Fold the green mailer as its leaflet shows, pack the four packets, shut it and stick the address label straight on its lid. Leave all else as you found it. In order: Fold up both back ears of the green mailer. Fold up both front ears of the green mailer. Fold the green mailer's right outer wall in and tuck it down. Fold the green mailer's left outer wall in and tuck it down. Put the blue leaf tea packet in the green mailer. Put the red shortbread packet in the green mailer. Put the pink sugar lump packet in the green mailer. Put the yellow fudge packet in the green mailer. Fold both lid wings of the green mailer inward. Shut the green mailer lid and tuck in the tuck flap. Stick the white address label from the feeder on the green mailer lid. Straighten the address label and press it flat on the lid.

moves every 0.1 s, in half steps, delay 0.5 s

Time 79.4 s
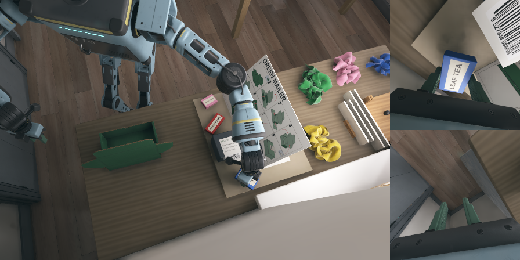C569 R358749328498600493599501487034e301693383 L576760294517598488559499581057e548692373

L434472576515504494500
L428484575517506495500
L427490573515506496500
L421492570513506496500
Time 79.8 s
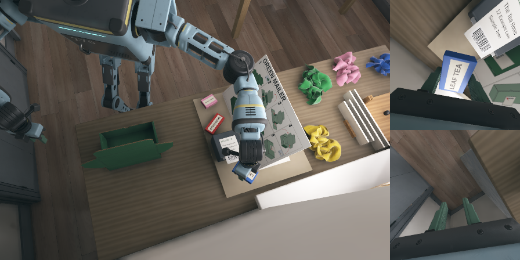C569 R358749328498600493599501487034e301693383 L568741299518598488559499581057e553684380

L420494565513508498500
L414498562512508500500
L413502558510508500500
L410504553508510499500
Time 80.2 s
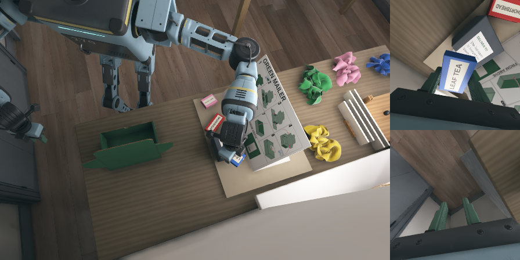C569 R358749328498600493599501487034e301693383 L553734314521598496561490578057e558680391

L406506551508510501500
L407508545508510503500e489506468
L406510541506510503500
L401510536504512503500
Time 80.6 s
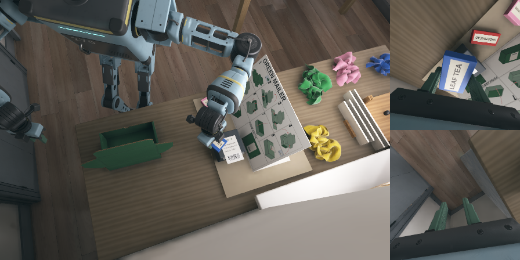C569 R358749328498600493599501487034e301693383 L535733328524597503565482574057e560678394

L401514534504512503500
L400512525501512504500
L399514519499514504500
L400518513499516506500
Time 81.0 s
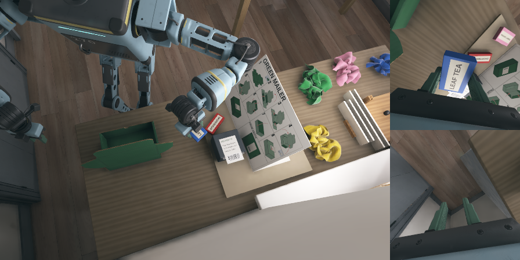C569 R358749328498600492599501487034e301693383 L515734339524597505571479568057e558679390

L399520507497516506500e441530429
L399520497495518505500e431524427
L399520487495518507500
L401522477493518507500
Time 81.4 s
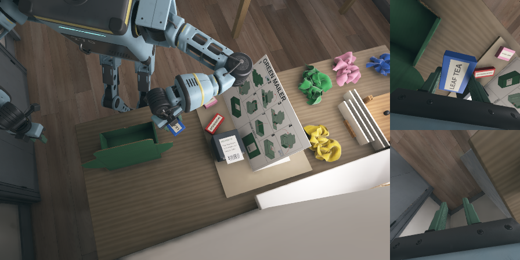C569 R358749328498600493599501487034e301693383 L493736345522597504577480560057e552684378

L404524467490520508500
L408526458490522508500
L414526447488522508500
L420526435486522510500
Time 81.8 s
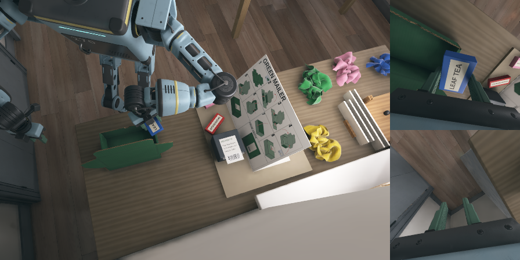C569 R358749328498600493599501487034e301693383 L471741345519598498585485550057e538691362

L432522434486520508500
L461514457491512505500e474500487
L489504484495504503500
hold
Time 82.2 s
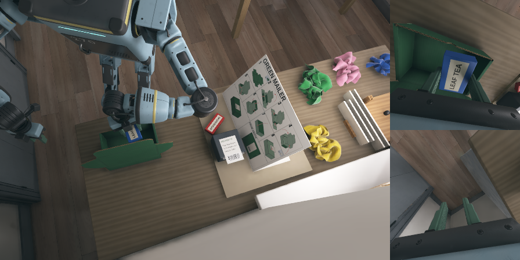C569 R358749328498600493599501487034e301693383 L450747337512599489593493537057e522697350

hold
hold
hold
L500498502
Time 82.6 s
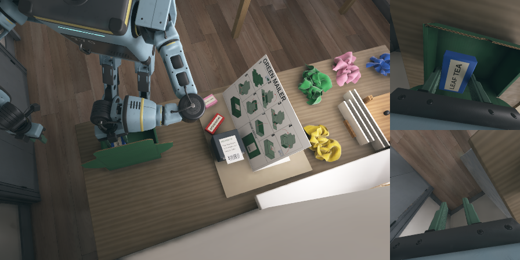C569 R358749328498600493599501487034e301693383 L438751326506598481596499527057e511700345

hold
hold
hold
L505540497
L505580493
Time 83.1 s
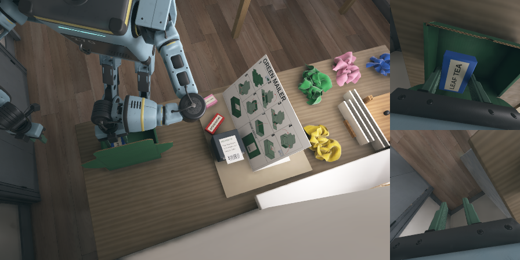C569 R358749328498600493599501487034e301693383 L438751326505598480596500526057e512699346

L505592495
L500580498
L500560500e497520508
L500534500500500500517
L500514500
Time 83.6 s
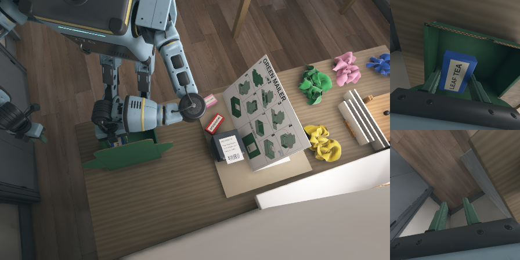C569 R358749328498600492599501487034e301693383 L439754326505598480596500526057e512701346

hold
hold
L500496498
L500476498
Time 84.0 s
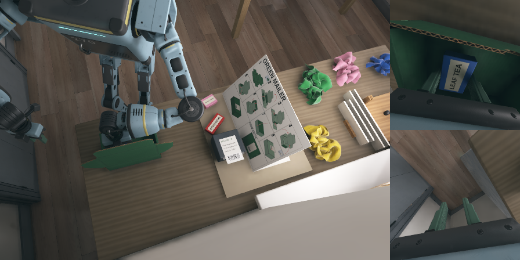C569 R358749328498600493599501487034e301693383 L439771326506598481596500526057e512709349

L500452500
L500432502
L506420503500502500497
L538432513500512500500
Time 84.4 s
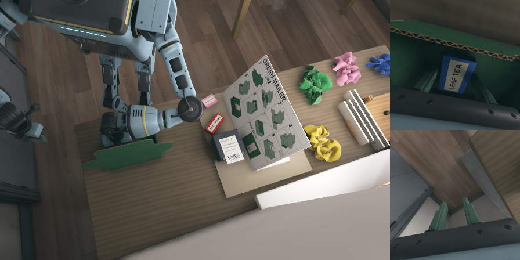C569 R358749328498600493599501487034e301693383 L439773326506598481596500526074e511709349

L575450523502522500500e580460530
L593464528502524500497e596458545
L594472530502524498500e596460557
L596478531502524498500
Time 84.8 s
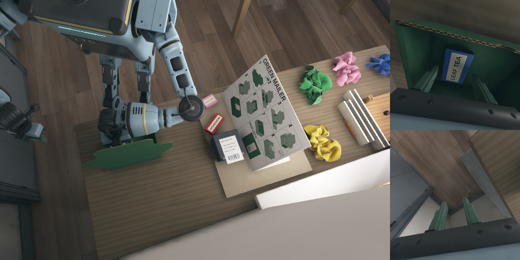C569 R358749328498600493599501487034e301693383 L439764326506598481596500526074e512705348

L595480528500522500500
L596486531502520500500
L598488531500520500500
L600492531500520498500
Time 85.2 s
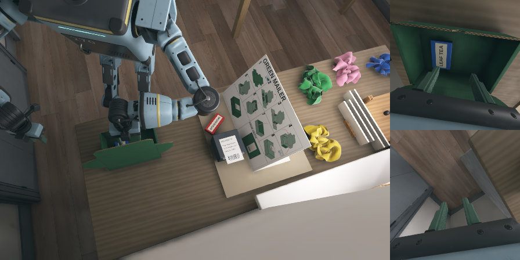C569 R359749328498600493599501488034e301693383 L453751330503598480599500514068e527697353

L598494531500520498500
L598498529500520500500
L598502529500522500500
L600504531500522500500e521452613
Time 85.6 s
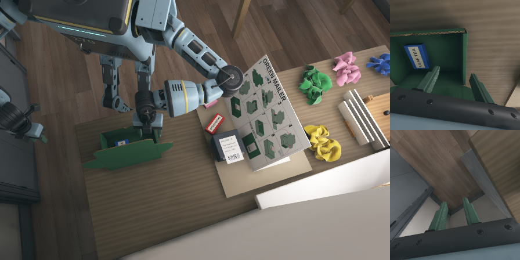C569 R358749328498600493599501487034e301693383 L474747337499598481600500496068e547689371

L598506531500520500500e510460605
L598512529500522500500
L597518529500524500500
L597520529498524500500
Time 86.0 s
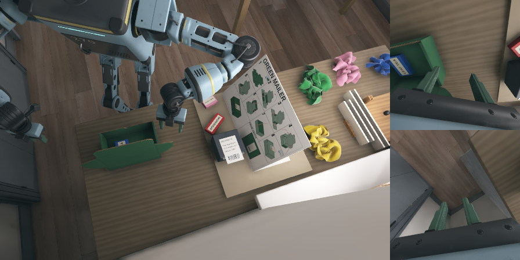C569 R358749328498600493599501487034e301693383 L495746344496598482598500481068e560678397

L596526531498524498500e490478555
L592536530498528498500e493488541
L585538527498528500500e495494528
L550524515498518500500
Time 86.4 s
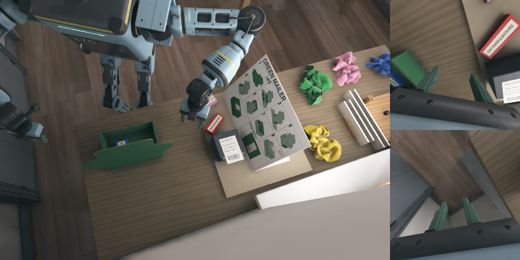C569 R358750329498600493599501487034e301693383 L517747351493598483594501465068e563668420

L517508505
hold
L498500500
hold
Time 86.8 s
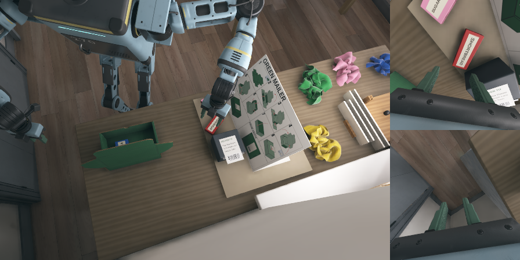C569 R358749329498600493599501487034e301693383 L538753358489598483585500448068e561663432

hold
L496524501500500500497
L493548503500500500496
L495554503500500500497
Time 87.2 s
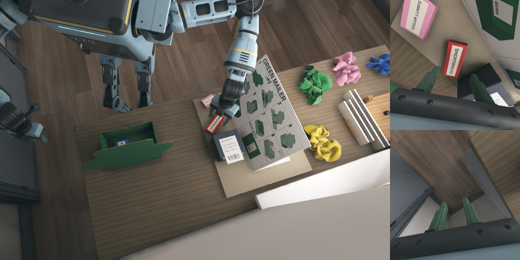C569 R358749328498600493599501487034e301693383 L545756360488598483581500441068e561663434

L498548500
L498536500500500500497
L500520500
L500510500500500500497
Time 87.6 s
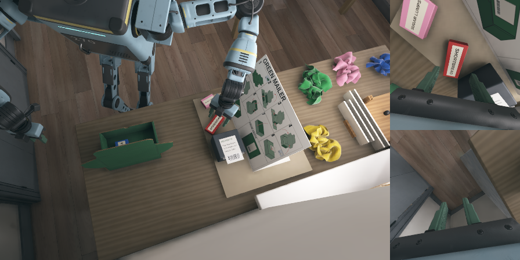C569 R358749329498600493599501487034e301693383 L544758360488598483581500441065e561663433

hold
L500500500500500500497
hold
L500500500500500500497
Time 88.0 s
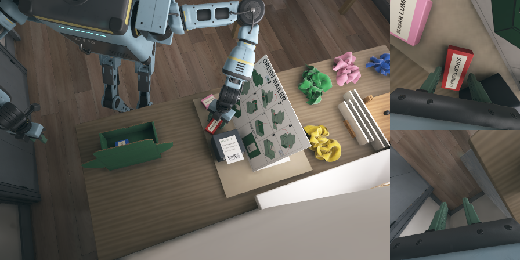C569 R358749328498600493599501487034e301693383 L543769360488598484581500441059e562666427

hold
L500500500500500500497
hold
L500500500500500500497
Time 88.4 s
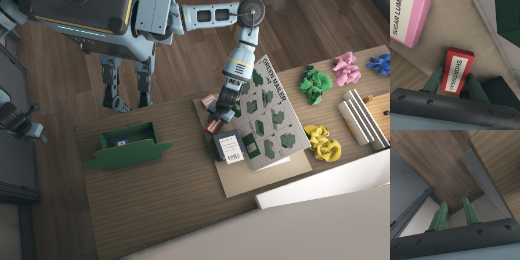C569 R358749328498600493599501487034e301693383 L543770360488598484581500441053e563666426

hold
hold
hold
L500498500
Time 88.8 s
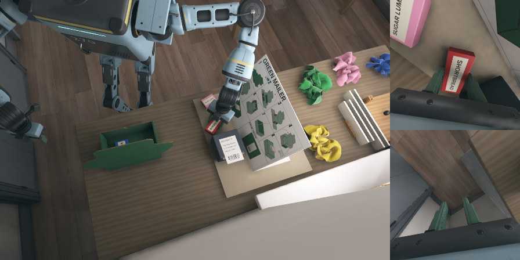C569 R358749328498600493599501487034e301693383 L543770360488598484581500441047e563666426

L500494500
L500482500
L494468499502496500500e497496518
L463452490508486501500e499500506
L430442482512476500500e502504486
L413442477514470498500e505510468
L407448476514470500500e506520454
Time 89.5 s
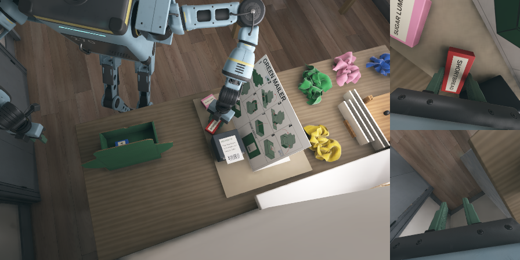C569 R358749328498600493599501487034e301693383 L543769360488598484581500441045e562666427

L403456475510472500500
L403460475508472499500
L401466475506472499500
L397472474504472499500
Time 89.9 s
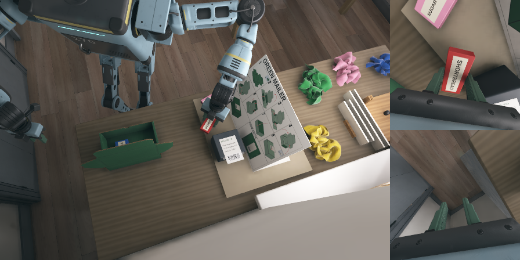C569 R358749328498600492599501487034e301693383 L533758358490599488588503452045e562665427

L397478472503474496500
L396482470501474496500
L398488468496472497500
L396496466494472497500e441540384
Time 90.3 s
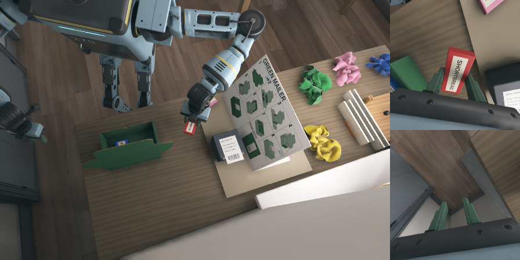C569 R358749329498600493599501487034e301693383 L512749352493600494596505473045e563671414

L397504462492470497500e428540386
L402512459490470496500e419538395
L408526456486468498500e416540412
L422532456482470499500e422538434
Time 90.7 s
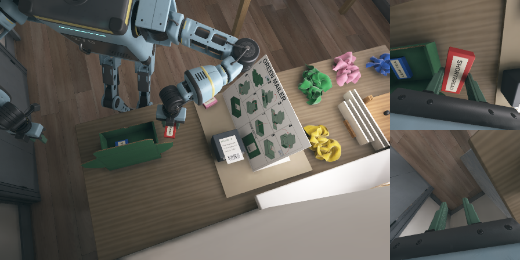C569 R358749328498600493599501487034e301693383 L490744345497600494600502492045e558680391

L454524474488482500500e452524463
hold
hold
hold
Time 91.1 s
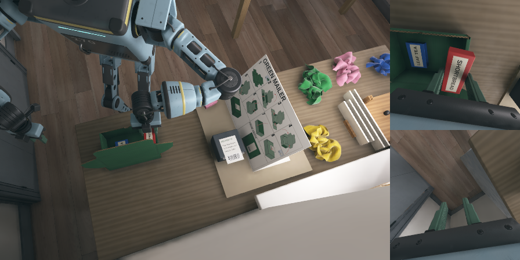C569 R358750328498600493599501487034e301693383 L468746336503599487599499515045e543690366

L500542500
L500584498
L502596500
L502582500
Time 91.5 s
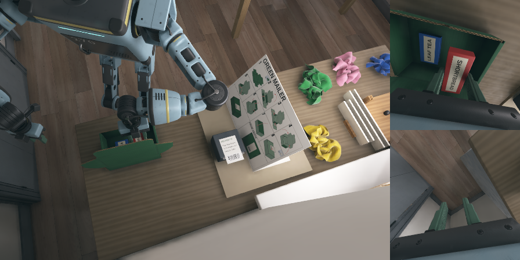C569 R358749328498600493599501487034e301693383 L459750331506598480597500526045e532695356

L502558500e493518503
L500534500500500498517
L498514500
L500506502
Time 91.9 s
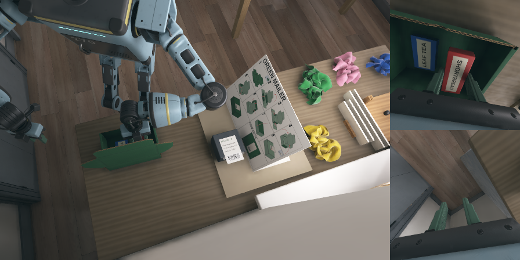C569 R358749328498600493599501487034e301693383 L459762331505598480597500526045e532699358

hold
L502496500
L500476500
L500454500
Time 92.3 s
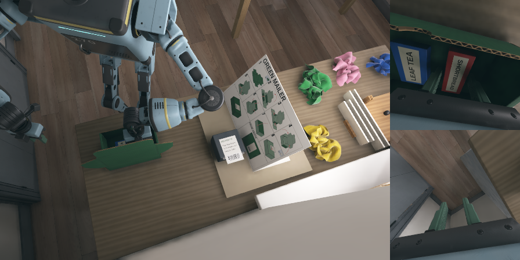C569 R358749328498600493599501487034e301693383 L459773331506598480597499526062e530704358

L500432500
L502418502502502502506
L514422511509512506500
L531436520515524509500
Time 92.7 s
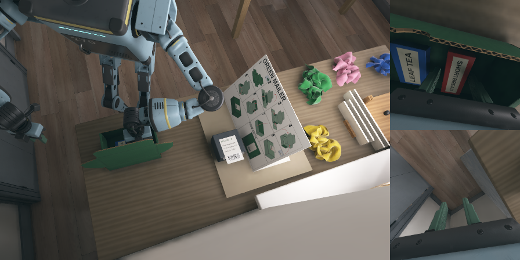C569 R358749328498600493599501487034e301693383 L460772332506598480597499526062e530704358

L544446526517532509500
L551452533516534511500
L562458539516534511500
L569466544514534511500
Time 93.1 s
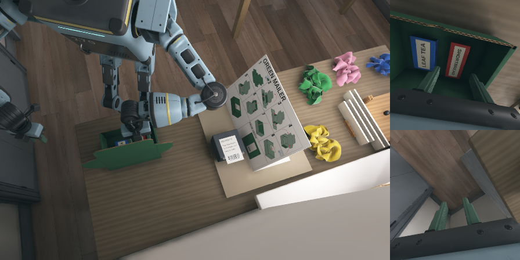C569 R358749328498600493599501487034e301693383 L460757332504598481597501524068e532699358

L578474552510536512500
L587482558506536511500
L589492558503534509500
L591500560501534508500
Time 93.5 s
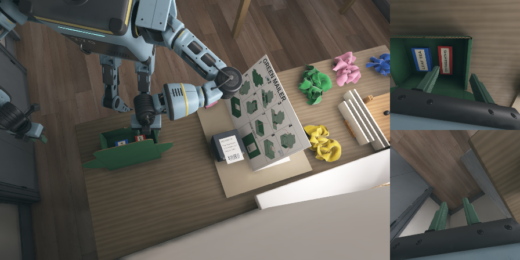C569 R358749328498600493599501487034e301693383 L470745338494600494600507501068e544690367

L591506562499532508500e523452628
L591512562497532506500
L589518562493532505500
L587522562489530502500
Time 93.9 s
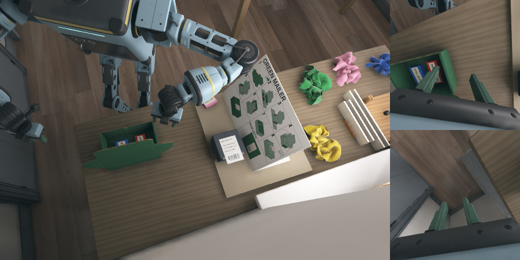C569 R358749328498600493599501487034e301693383 L488740350485599504596516475068e558681389

L586526564487530502500e479464608
L584532563486532500500e474472601
L579536562482532497500e470476592
L571538561479532494500e467480584
